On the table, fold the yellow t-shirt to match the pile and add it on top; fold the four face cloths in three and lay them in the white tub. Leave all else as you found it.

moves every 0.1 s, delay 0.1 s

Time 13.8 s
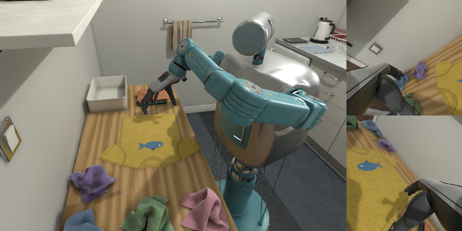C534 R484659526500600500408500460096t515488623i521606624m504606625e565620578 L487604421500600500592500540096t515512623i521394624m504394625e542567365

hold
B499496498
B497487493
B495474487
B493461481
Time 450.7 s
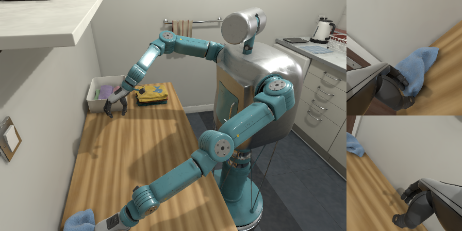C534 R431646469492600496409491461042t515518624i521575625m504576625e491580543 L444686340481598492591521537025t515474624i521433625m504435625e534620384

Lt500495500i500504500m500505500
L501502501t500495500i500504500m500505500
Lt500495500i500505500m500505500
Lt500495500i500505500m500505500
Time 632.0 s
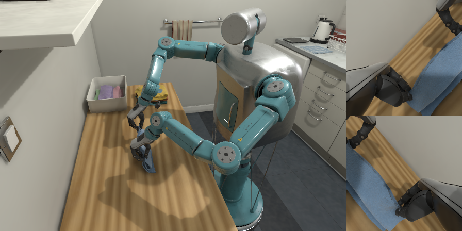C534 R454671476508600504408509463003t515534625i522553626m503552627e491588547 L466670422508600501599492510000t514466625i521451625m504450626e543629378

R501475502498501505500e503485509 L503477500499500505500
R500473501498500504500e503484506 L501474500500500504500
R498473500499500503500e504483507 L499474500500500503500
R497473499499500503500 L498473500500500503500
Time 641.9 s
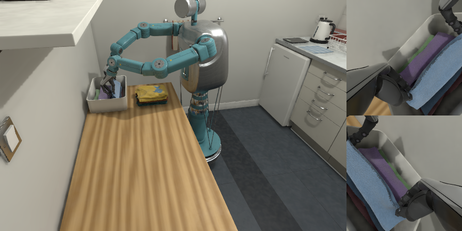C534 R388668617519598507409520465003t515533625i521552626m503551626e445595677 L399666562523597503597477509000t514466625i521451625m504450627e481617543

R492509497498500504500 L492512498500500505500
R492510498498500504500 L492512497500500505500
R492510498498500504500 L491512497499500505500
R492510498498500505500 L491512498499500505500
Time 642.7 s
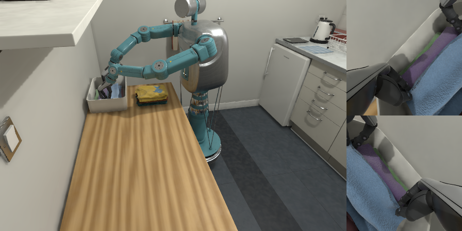C534 R381676615507600503407508464003t515534625i521552626m503551626e446601674 L391676560509600501599491509000t514466625i521451625m504450627e482621546

R499501500
hold
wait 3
R499499500t505540481i497474487m502486492 L498498500500500501500t506462481i497523487m501514491
R498498500500501501500t502519492i499496497m501501496 L497497499500500502500t503482493i499504497m500498497
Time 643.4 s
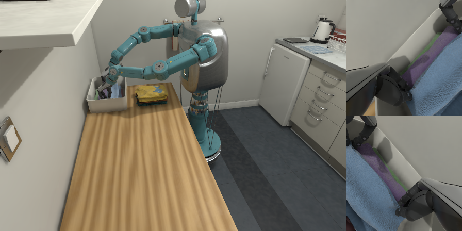C534 R380677615506600502407507464003t515534625i521552626m503551627e446601674 L391677560507600501599493509000t514466625i521451625m504450627e482621546

R497497499499501502500t500493499i500514500m501517500 L497497499499500503500t501506499i500481501m500481499
R497497499499500503500t500484500i500521500m501520499 L497497499499500503500t501517500i500481500m499478499
R497496500t500481500i500521498m501520499 L497497500500500503500t501521501i500477499m500479499
R498496500499500502500t500487500i500513498m500511499 L498496500t500514500i500487499m500490499
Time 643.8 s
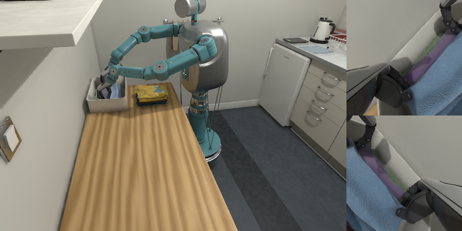C534 R379676615504600501407504464021t515529624i521564626m504566626e446601674 L389676560504600500600496509019t515470624i521436626m504434626e482621545

R498496499499500503500t500496500i500504499m500504500 L498497499500500502500t500504500i500494500m500497500
R497497499 L497497499500500503500i500501500
R497497499499500502500t500501500i500499501 L498497499i500501500
R498497499499500502500t500501500m500499500 L498497499500500502500t500499500
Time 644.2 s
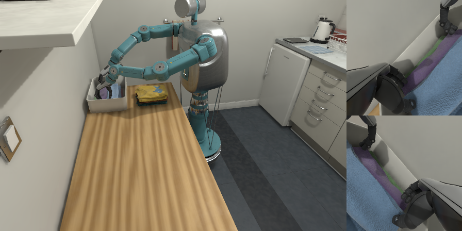C534 R378674615500600500407500464044t515517625i521576625m504576625e446600675 L388674559500600500600500509043t515482624i521424625m504424625e483622544

R498497500499500502500i500499500 L497496499499500503500
R498497500499500502500 L498497500
R497497499499500502500 L498497500500500502500
R497497499499500502500 L497497500500500502500
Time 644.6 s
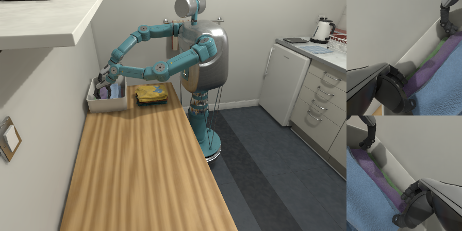C534 R377673614497600499407497464042t515518625i521575625m504575625e445599675 L387673559497600499600503509042t515482624i521425625m504424625e483622544

hold
R499499500500500501500 L500499500500500501500
L500500500
R500500500
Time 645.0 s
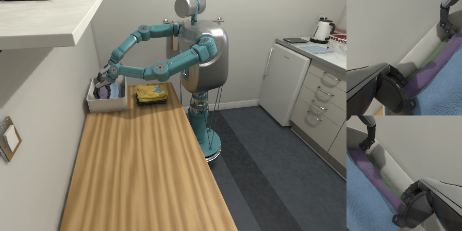C534 R376672614495600498407495464042t515518625i521575625m504575625e445599676 L386672559495600500599505509042t515482624i521425625m504424625e483622543

hold
R500499500 L500498500
R501493500e500492501 L501492500
R501485500 L502485500
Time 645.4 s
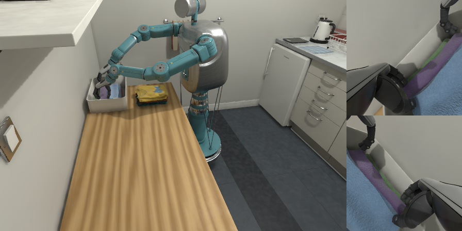C534 R376672614495600498407495464042t515518625i521575625m504575625e445599676 L386672559495600500599505509042t515482624i521425625m504424625e483622543

R502477501500500501500 L504478500500500501500e501492488
R504473502 L505473501e502491485
R506472502 L508472502
R507475502500499500500 L510475502
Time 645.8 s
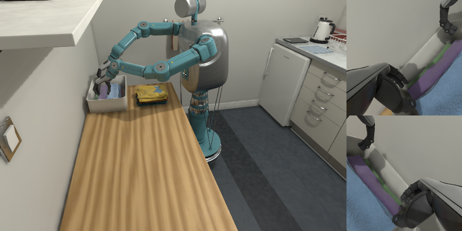C534 R377663614494600498407494464042t515518625i521575625m504575625e445592679 L387663559493600499599507509042t515482624i521425625m504424625e484619538

R505484501 L506484501
hold
hold
hold
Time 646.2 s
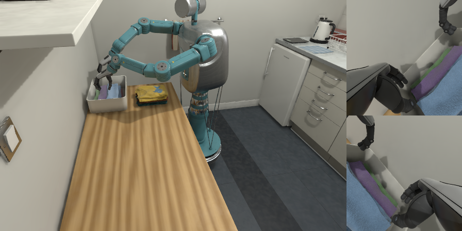C534 R379656615494600498407493463042t515518625i521575625m504575625e445587682 L390656560493600499599507509042t515482624i521425625m504424625e485618535

R500500500
hold
R503495501t500495500i500506500m500506500 L504494501500499500500t500506500i500494500m500494500
R509484504499500500500t500489500i500511500m500511500 L512484502t500512500i500488500m500489500
R515476506t500484500i500516500m500516500e503479516 L519477503500499500500t500516500i500484500m500484500
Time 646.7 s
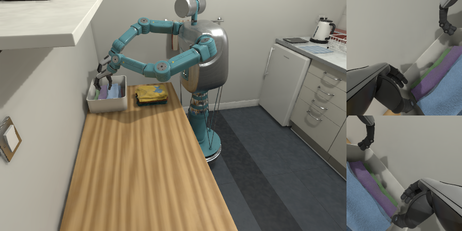C534 R379656615494600498407494463044t515517625i521576625m504576625e445587682 L391655560494600500599506509044t515483624i521423625m504423625e485618535

R519476507500500499500t500482500i500517500m500517500e504477515 L522477504500499499500t500518500i500483500m500483500
R520479507t500482499i500516500m500518500 L523479504t500518500i500484500m500483500
R520481508501499499500t500485498i500511500m500515500 L523481503t500514499m500486500
R521481508i500508499 L524481503500500498500i500493498
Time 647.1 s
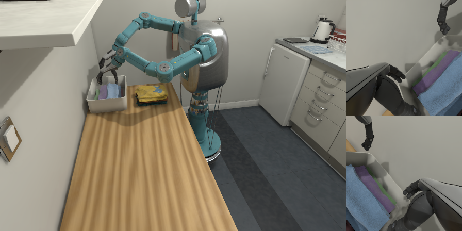C534 R387646618494600497407494463086t515496625i521598626m504597626e447578689 L399646561494600499599506511088t515505625i521401626m504402626e488617528

R521483507500500498500 L524483504
R521484507 L524484504500500498500
R522485508501500498500 L524485503
R523485509e508485513 L525485503500500498500e506493489
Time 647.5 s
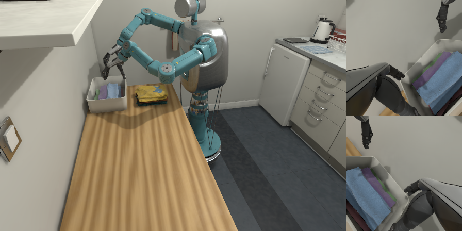C534 R396638621496600497407495463096t515487623i521605624m504606626e449572697 L410638563495600499599505511096t515512623i521398625m504394626e491616523

R523486509501500498500 L526486503
R524487509 L527487503500500498500
R525488510501500498500 L528487503501500498500
R526489511 L529489503501500498500
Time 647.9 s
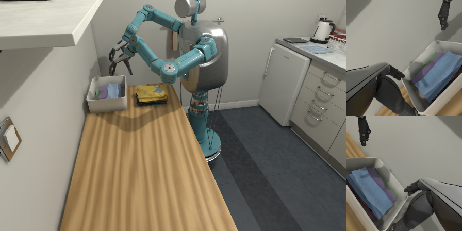C534 R406632625497600498407497463096t515487623i521606624m504606626e453567703 L421632564497600499599503511096t515512623i521398626m504394626e494614519

R527490511 L530490502500500498500
R524492509500500498500e509490512 L526492502
R519495507e507492508 L520495502500500498500
R511497504501500499500 L512498501
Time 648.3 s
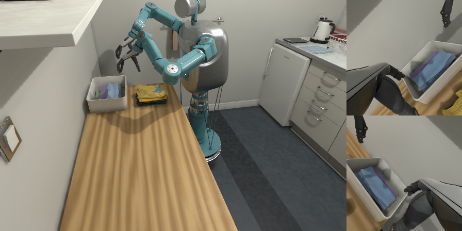C534 R417628629499600499407499463096t515487623i521606624m504606626e457564709 L434628565499600500599501511096t515512623i521398626m504394626e497613515

R504499502 L505499500
hold
hold
hold
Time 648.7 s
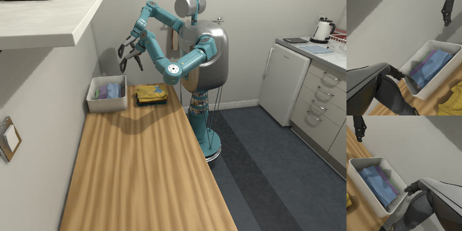C534 R420627630500600499407500463096t515487623i521606624m504606626e458562711 L437627565500600500599500511096t515512623i521398626m504394626e498613514

hold
hold
hold
hold
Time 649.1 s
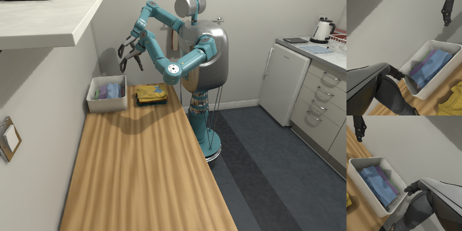C534 R420627631500600500407500463096t515487623i521606624m504606625e458562711 L437627565500600500599500511096t515512623i521398626m504394626e498613514

hold
hold
